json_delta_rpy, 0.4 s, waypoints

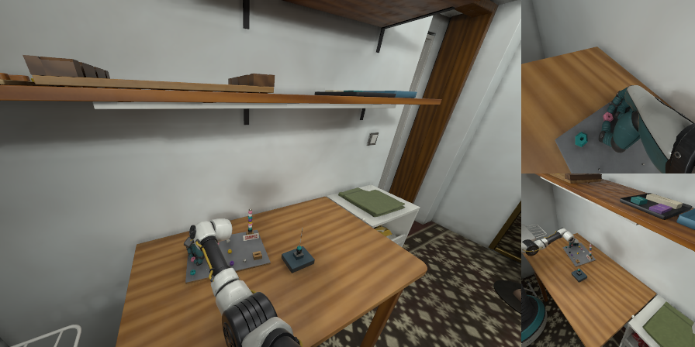R 691 -74 6, -8 25 -97, 95 31 0, 7, tips 17 30 107, 18 60 109, 6 43 74, -10 40 66, -22 39 59. Base. Camera 106 -46 628, 80 -44 -40, -47 -88 3

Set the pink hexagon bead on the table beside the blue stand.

{"arm": {"position": {"x": 0.2, "y": -0.4, "z": 5.7}, "grip": 0.00, "thumb": {"thumb_x": 1.0, "thumb_y": 4.0, "thumb_z": -1.6}, "index": {"index_x": 0.8, "index_y": -4.6, "index_z": -2.7}, "middle": {"middle_x": 0.0, "middle_y": 0.1, "middle_z": -4.4}, "ring": {"ring_x": 0.0, "ring_y": 0.0, "ring_z": -4.3}, "little": {"little_x": 1.1, "little_y": 1.0, "little_z": -3.4}}, "base": {"forward": 0.0, "left": 0.1, "turn_left": 0.0}}
